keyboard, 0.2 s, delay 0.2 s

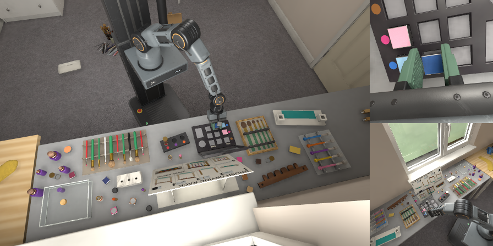R 187 981 451, 9 89 -45, -98 0 -21, 29. Base. Camera 1804, 1 90 43, 100 -1 0

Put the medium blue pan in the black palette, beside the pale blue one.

> f2 z15
